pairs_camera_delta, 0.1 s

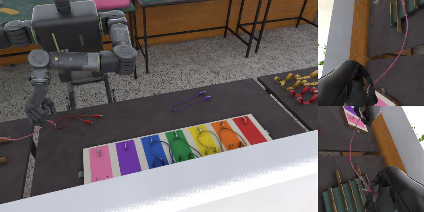R -691 47 878, -15 87 48, 77 41 -49, 0, tips 18 35 106, 19 55 108, 6 45 63, -10 43 56, -22 42 51. L -387 61 869, 49 81 33, 50 -57 65, 1, tips 17 -34 106, 19 -56 108, 6 -44 67, -10 -41 60, -21 -40 54. Base. Camera 748, -1 -76 -65

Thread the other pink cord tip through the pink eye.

R: position x=-4 y=+2 z=+1 rotation rx=+0.1 ry=+0.2 rz=+0.0 grip=-1 thumb thumb_x=+0 thumb_y=+6 thumb_z=-3 index index_x=+1 index_y=-6 index_z=-3 middle middle_x=+0 middle_y=+0 middle_z=+0 ring ring_x=+0 ring_y=+0 ring_z=+0 little little_x=+0 little_y=+0 little_z=+0 | L: position x=-4 y=+0 z=+0 rotation rx=+0.1 ry=+0.5 rz=+0.3 grip=-1 thumb thumb_x=+0 thumb_y=-3 thumb_z=-1 index index_x=+0 index_y=+3 index_z=-1 middle middle_x=+0 middle_y=+0 middle_z=+0 ring ring_x=+0 ring_y=+0 ring_z=+0 little little_x=+0 little_y=+0 little_z=+0 | base forward=+0 left=+0 turn_left=+0.0
